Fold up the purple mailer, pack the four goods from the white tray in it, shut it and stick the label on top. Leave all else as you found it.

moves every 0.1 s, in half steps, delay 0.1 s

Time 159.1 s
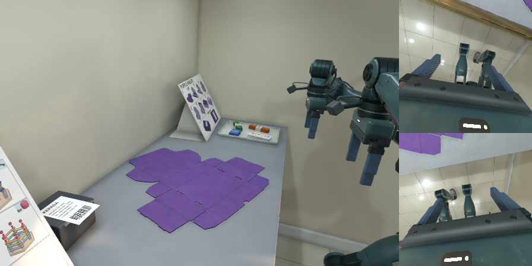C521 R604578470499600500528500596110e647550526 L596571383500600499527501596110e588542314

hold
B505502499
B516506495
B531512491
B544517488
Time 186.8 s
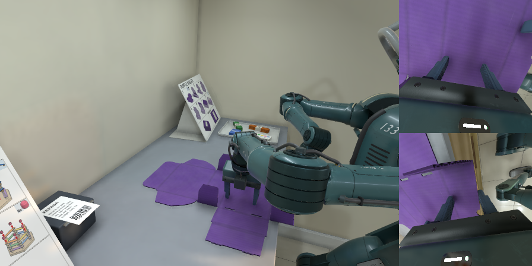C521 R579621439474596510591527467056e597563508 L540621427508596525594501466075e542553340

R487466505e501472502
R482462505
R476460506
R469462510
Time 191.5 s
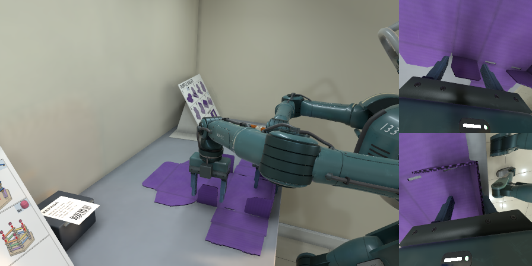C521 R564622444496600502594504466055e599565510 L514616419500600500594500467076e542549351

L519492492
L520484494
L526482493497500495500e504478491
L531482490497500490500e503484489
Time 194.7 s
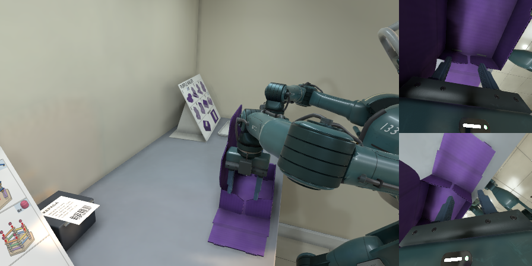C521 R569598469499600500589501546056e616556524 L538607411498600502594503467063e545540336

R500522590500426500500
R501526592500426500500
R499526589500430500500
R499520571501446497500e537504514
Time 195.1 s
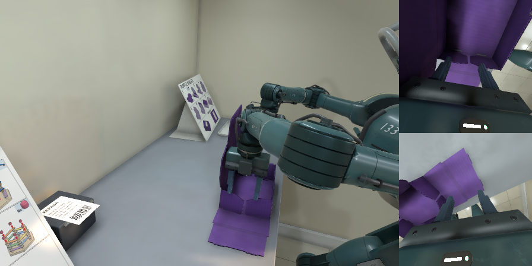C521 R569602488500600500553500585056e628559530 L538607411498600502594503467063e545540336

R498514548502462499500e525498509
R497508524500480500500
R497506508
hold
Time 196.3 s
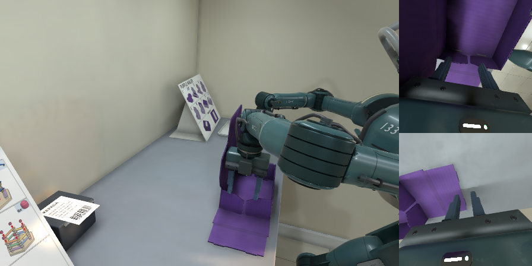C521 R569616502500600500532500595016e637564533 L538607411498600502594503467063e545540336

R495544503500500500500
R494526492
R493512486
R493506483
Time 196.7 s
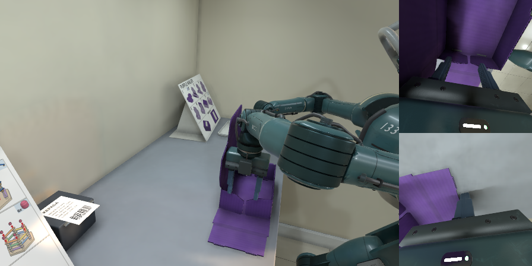C521 R569622502500600500532500595000e637566533 L538607411498600502594503467063e545540336

R493504486
R494504489
hold
hold
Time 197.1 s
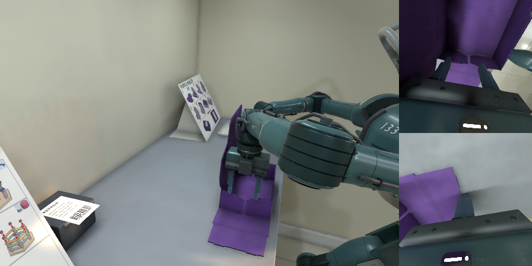C521 R569622501500600501532499595000e636566532 L538607411498600502594503467063e545540336

R494498492
R495492494
R494482492
R493474490
R493466486
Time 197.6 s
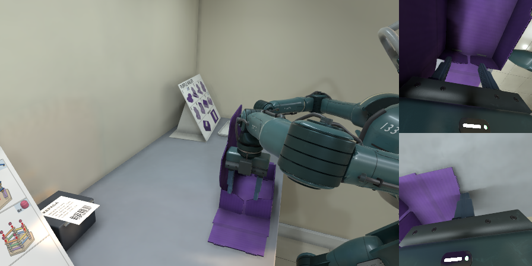C521 R569620501500600501532499595000e635566532 L538607411498600502594503467063e545540336

R491462482
R489462479
R489470479
R496502500
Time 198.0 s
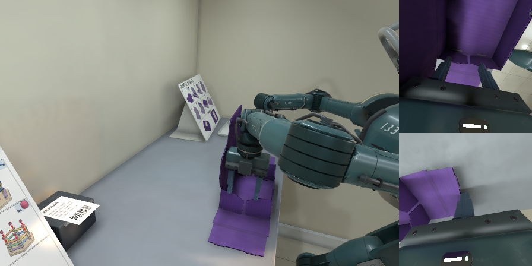C521 R568613498500600501532499595000e634563532 L538607411498600502594503467063e545540336

R503536523
R506558529
R502560517e513512502
R498540501
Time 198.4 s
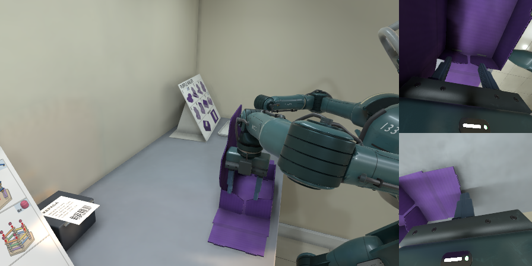C521 R569619501500600500531500595000e636566533 L538607411498600502594503467063e545540336

R493512490
R493486486
R493470486
R488458477
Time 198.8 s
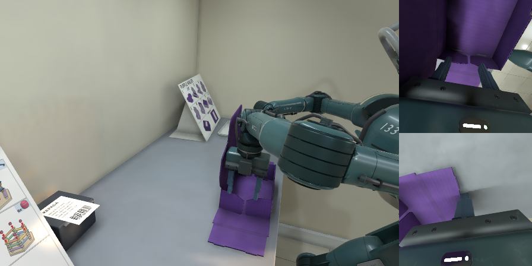C521 R569621500500600501532499595000e636565532 L538607411498600502594503467063e545540336

R485454467
R480458454490500503500
R477468444482500505500
R476492438479500507500
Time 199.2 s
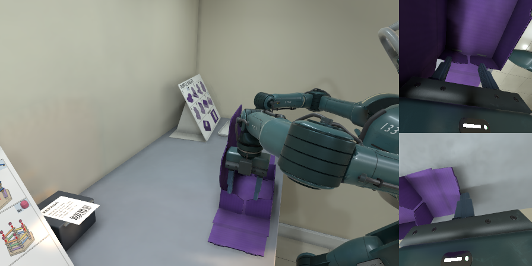C521 R567610494499600498532503595000e631562531 L538607411498600502594503467063e545540336

R477514440479500507500
R484532461488500504500
R491546482502500499500
R497556499517500493500
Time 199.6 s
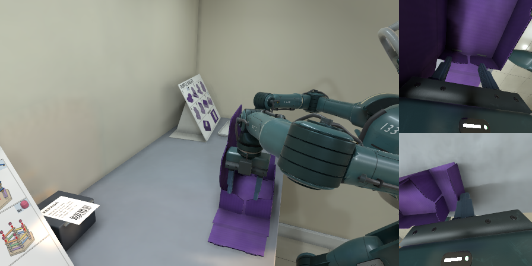C521 R563612485495599487531514594000e629565530 L538607411498600502594503467063e545540336

R500558509525500491500
R500540504517500493500
R499520498507500496500
R495502496
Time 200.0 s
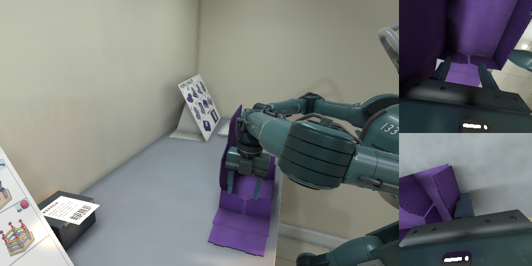C521 R563621485500600500532500595000e625567528 L538607411498600502594503467063e545540336

R495494494
R493482490
R493474486
R491470482e489482497
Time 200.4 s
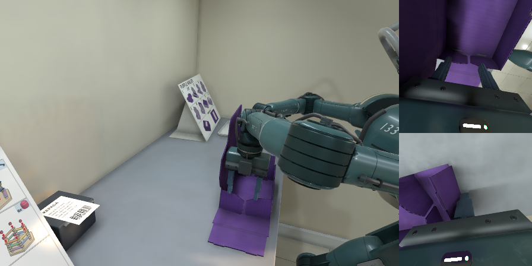C521 R563619485500600501532499595000e624566528 L538607411498600502594503467063e545540336

R491470478e486482494
R488468473e482486491
R485470467e479486491
R483474464
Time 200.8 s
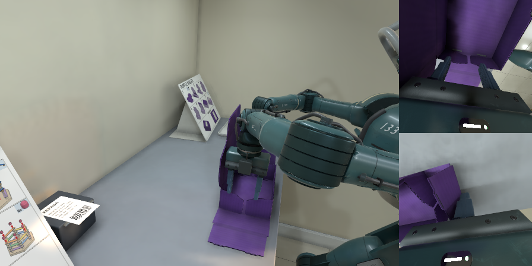C521 R563613482501600502532498595000e621563527 L538607411498600502594503467065e545540336

R483480459
R481484456
R480488458
R483488464
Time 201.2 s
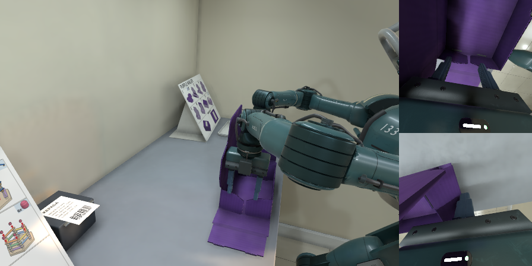C521 R561605476500600502532498595000e616560524 L538607411498600502594503467063e545541336

R484486470
R488480477
R490478485
R495486494
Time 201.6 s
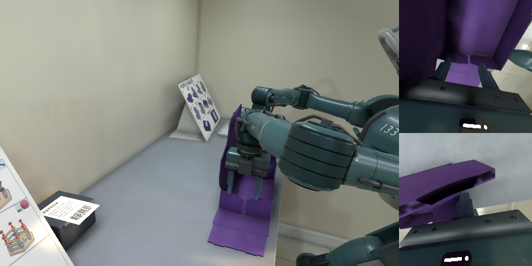C521 R558602469500600501532499595000e611558521 L537607410498600502594503467063e545541336

hold
R496502500
hold
R494502501499500503540
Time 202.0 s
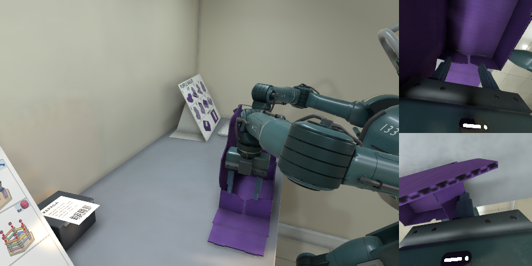C521 R558599469500600501532499595000e610557520 L538607411498600502594503467063e545541336

R487496500499500516540
R479492502498500530540
R471492506492502540540
R466498509487504543536
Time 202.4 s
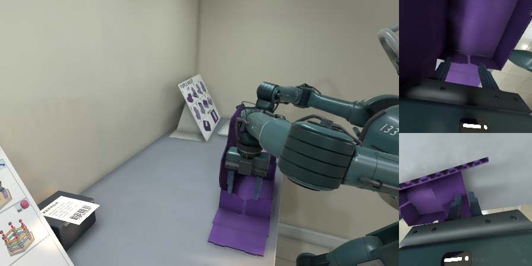C521 R555598469481598498531508595027e615558524 L538607411498600502594503467063e545541336

R464506510481506546500
R467516510477508546500
R474524511476510544500
R480530508478512541500
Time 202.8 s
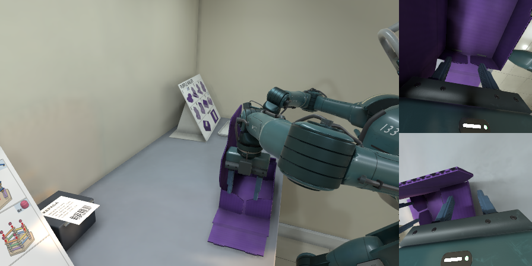C521 R549599471453587487530529591054e625563529 L538607411498600502594503467063e545541336

R484528499484510533500
R487524489492508523500
R485514467501504511500
R481510451511502499500
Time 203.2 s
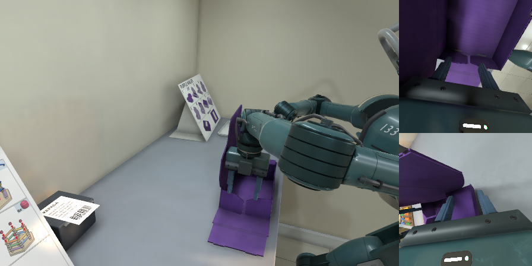C521 R547604470434574484528544585054e635569532 L538607411498600502594503467063e545541336

R485514463522500491500
R492524484530500489500
R495536496535500489500
R495536498534500487500
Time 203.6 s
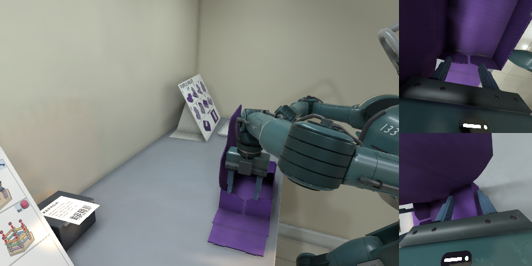C521 R545607463439579499530524592054e620570526 L538607411498600502594503467063e545541336

R496524502522500491500
hold
R497504504502500499500
R496504502
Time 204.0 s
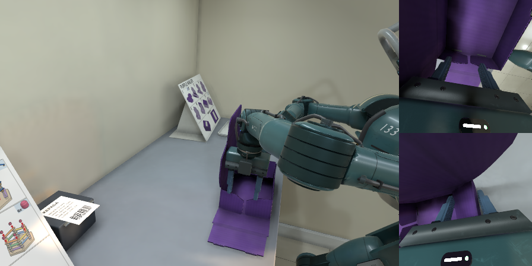C521 R545610463442581507531514594054e616570523 L538607411498600502594503467064e545541336

R496506502502500499460
R501518511509500495460
R504530520519500492460
R506536524519500492462
R504532525515502494500
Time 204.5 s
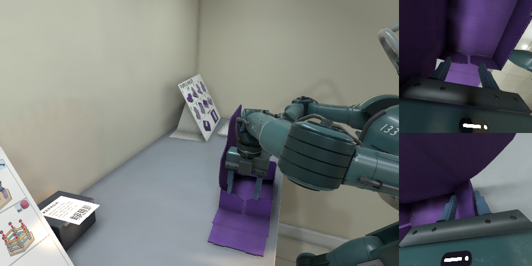C521 R545614465444582514531505595031e614570522 L538607411498600502594503467064e545541336

R503526519509502495500
R501522515
R500520509
R499520507
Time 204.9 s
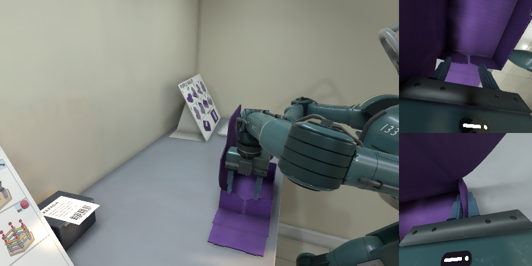C521 R546616467444581517531501595011e615571522 L538607411498600502594503467064e545541336

R499526507
R499532507
R498540505
R498546505 L500536496495500494500
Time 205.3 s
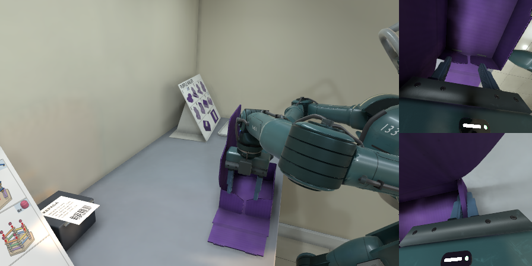C521 R546616467444581518531501595009e615571522 L538607411498600502594503467064e545541336

R498550505
R500550504
R500548504
hold
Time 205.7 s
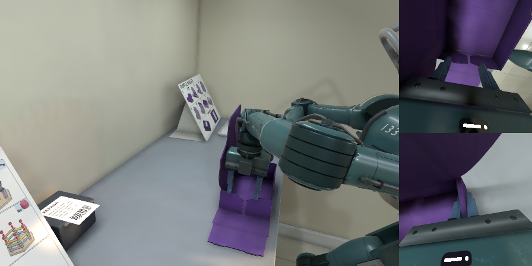C521 R546617468443580519531500595009e615572522 L538607411497600502594503467064e545541336

hold
hold
R500544504499500494500
R500538504
